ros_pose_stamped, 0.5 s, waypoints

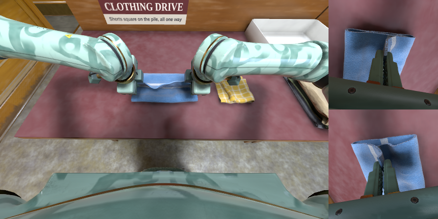R 488 -111 72, 46 -2 -89, -89 2 -46, 5. L 492 111 69, 46 -1 -89, 89 -3 46, 3. Base. Head 0 62. Camera 198 0 405, 47 0 -88, 0 -100 0
right_pose: {position: {x: 0.4881, y: -0.1110, z: 0.0723}, orientation: {x: -0.679, y: 0.695, z: -0.174, w: 0.163}}
right_gripper: {position: 0.0049}
left_pose: {position: {x: 0.4922, y: 0.1113, z: 0.0687}, orientation: {x: 0.698, y: 0.677, z: 0.165, w: 0.167}}
left_gripper: {position: 0.0035}
base: {forward: 0.0000, left: 0.0000, turn_left: 0.000}
head: {pan: 0.001, tilt: 1.083}

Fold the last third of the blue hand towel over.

right_pose: {position: {x: 0.4821, y: -0.1114, z: 0.0648}, orientation: {x: -0.673, y: 0.690, z: -0.191, w: 0.186}}
right_gripper: {position: 0.0036}
left_pose: {position: {x: 0.4860, y: 0.1124, z: 0.0612}, orientation: {x: 0.693, y: 0.673, z: 0.182, w: 0.184}}
left_gripper: {position: 0.0047}
base: {forward: 0.0001, left: 0.0000, turn_left: 0.000}
